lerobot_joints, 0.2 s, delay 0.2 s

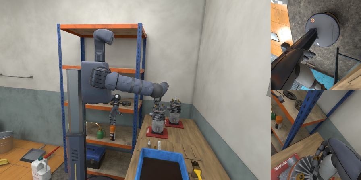R joints 79 4 -86 65 100 -57 -37, 545 139 254, 0 0 -100, -3 100 0, 3, tips 18 34 105, 19 59 107, 7 44 72, -10 40 64, -21 39 58. L joints -39 14 9 136 54 -102 136, 199 150 119, 26 -88 -40, 57 -20 80, 96, tips 15 12 123, 21 -106 124, 4 -106 125, -13 -107 122, -28 -104 102. Torso joints 826. Base. Camera 116 -969 602, 20 96 -18, 98 -19 5
{"right_j1.pos": 78.5, "right_j2.pos": 3.8, "right_j3.pos": -85.6, "right_j4.pos": 64.9, "right_j5.pos": 99.6, "right_j6.pos": -57.3, "right_j7.pos": -37.3, "right_grip.pos": 3, "right_thumb_x.pos": 17.8, "right_thumb_y.pos": 33.8, "right_thumb_z.pos": 105.5, "right_index_x.pos": 18.6, "right_index_y.pos": 59.1, "right_index_z.pos": 106.7, "right_middle_x.pos": 6.7, "right_middle_y.pos": 43.9, "right_middle_z.pos": 71.9, "right_ring_x.pos": -9.9, "right_ring_y.pos": 40.3, "right_ring_z.pos": 63.8, "right_little_x.pos": -21.0, "right_little_y.pos": 38.9, "right_little_z.pos": 58.3, "left_j1.pos": -38.5, "left_j2.pos": 14.1, "left_j3.pos": 9.1, "left_j4.pos": 135.9, "left_j5.pos": 53.8, "left_j6.pos": -101.8, "left_j7.pos": 136.0, "left_grip.pos": 100, "left_thumb_x.pos": 15.1, "left_thumb_y.pos": 12.0, "left_thumb_z.pos": 123.1, "left_index_x.pos": 21.1, "left_index_y.pos": -105.7, "left_index_z.pos": 124.2, "left_middle_x.pos": 4.0, "left_middle_y.pos": -106.2, "left_middle_z.pos": 125.3, "left_ring_x.pos": -12.5, "left_ring_y.pos": -106.9, "left_ring_z.pos": 121.6, "left_little_x.pos": -28.1, "left_little_y.pos": -104.4, "left_little_z.pos": 102.2, "t1.pos": 826.4, "forward.pos": 0.0, "left.pos": 0.0, "turn_left.pos": 0.0}

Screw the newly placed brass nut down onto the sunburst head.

{"right_j1.pos": 80.5, "right_j2.pos": 7.9, "right_j3.pos": -91.1, "right_j4.pos": 80.9, "right_j5.pos": 69.7, "right_j6.pos": -50.6, "right_j7.pos": 19.4, "right_grip.pos": 1, "right_thumb_x.pos": 17.7, "right_thumb_y.pos": 36.6, "right_thumb_z.pos": 104.5, "right_index_x.pos": 18.5, "right_index_y.pos": 57.1, "right_index_z.pos": 106.7, "right_middle_x.pos": 6.7, "right_middle_y.pos": 43.9, "right_middle_z.pos": 67.1, "right_ring_x.pos": -9.9, "right_ring_y.pos": 40.1, "right_ring_z.pos": 59.1, "right_little_x.pos": -20.8, "right_little_y.pos": 38.9, "right_little_z.pos": 54.5, "left_j1.pos": -38.5, "left_j2.pos": 14.0, "left_j3.pos": 9.1, "left_j4.pos": 135.6, "left_j5.pos": 53.7, "left_j6.pos": -101.7, "left_j7.pos": 135.8, "left_grip.pos": 100, "left_thumb_x.pos": 15.1, "left_thumb_y.pos": 12.0, "left_thumb_z.pos": 123.1, "left_index_x.pos": 21.1, "left_index_y.pos": -105.7, "left_index_z.pos": 124.2, "left_middle_x.pos": 4.0, "left_middle_y.pos": -106.2, "left_middle_z.pos": 125.3, "left_ring_x.pos": -12.5, "left_ring_y.pos": -106.9, "left_ring_z.pos": 121.6, "left_little_x.pos": -28.1, "left_little_y.pos": -104.4, "left_little_z.pos": 102.2, "t1.pos": 827.9, "forward.pos": 0.0, "left.pos": 0.0, "turn_left.pos": 0.0}
